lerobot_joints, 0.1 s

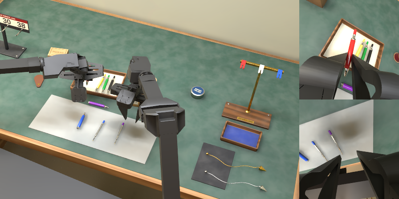R joints 35 36 69 8 88 -150, 429 -182 89, -27 -2 -96, 6 -100 0, 34. L joints 48 58 39 -31 67 -100, 559 52 62, 55 9 -83, 36 -92 14, 9. Camera -502 -581 1220, 66 24 -72, 40 -91 6
{"right_j1.pos": 34.6, "right_j2.pos": 36.1, "right_j3.pos": 69.2, "right_j4.pos": 7.8, "right_j5.pos": 88.1, "right_j6.pos": -150.0, "right_grip.pos": 51, "left_j1.pos": 48.4, "left_j2.pos": 57.7, "left_j3.pos": 39.2, "left_j4.pos": -30.6, "left_j5.pos": 66.6, "left_j6.pos": -99.7, "left_grip.pos": 14}

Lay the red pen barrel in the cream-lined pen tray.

{"right_j1.pos": 34.6, "right_j2.pos": 36.1, "right_j3.pos": 69.1, "right_j4.pos": 7.8, "right_j5.pos": 88.1, "right_j6.pos": -150.0, "right_grip.pos": 51, "left_j1.pos": 46.0, "left_j2.pos": 59.2, "left_j3.pos": 37.0, "left_j4.pos": -26.3, "left_j5.pos": 60.3, "left_j6.pos": -109.2, "left_grip.pos": 7}
